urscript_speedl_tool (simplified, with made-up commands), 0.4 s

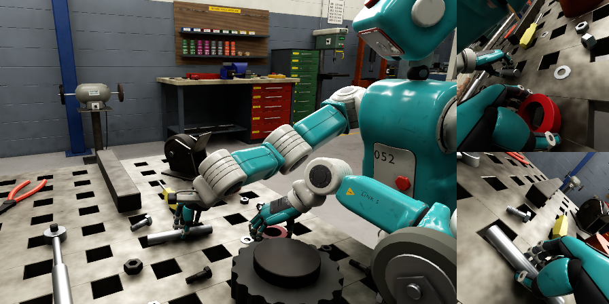R -84 304 521, -23 97 -11, -45 0 89, 12, tips 11 19 82, 17 41 83, 3 41 82, -8 40 80, -18 38 72. L 85 305 518, 1 98 22, 98 3 -18, 47, tips 11 -3 82, 14 -59 83, 3 -62 82, -9 -59 80, -19 -56 72. Camera 315, 0 27 96, 100 -1 0

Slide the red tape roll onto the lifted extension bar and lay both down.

right: speedl(in_tool([0.000, 0.000, 0.000, 0.00, 0.00, 0.00]), a=5)
right: rq_move(255)
right: set_thumb([0.000, 0.000, 0.000])
right: set_index([0.001, 0.004, 0.002])
right: set_middle([0.000, 0.004, 0.004])
right: set_ring([0.000, 0.000, 0.000])
right: set_little([0.000, 0.000, 0.000])
left: speedl(in_tool([0.000, 0.000, 0.000, 0.00, 0.00, 0.00]), a=5)
left: rq_move(124)
left: set_thumb([-0.003, -0.003, -0.002])
left: set_index([0.000, 0.000, 0.000])
left: set_middle([0.000, 0.000, 0.000])
left: set_ring([0.000, 0.000, 0.000])
left: set_little([0.000, 0.000, 0.000])
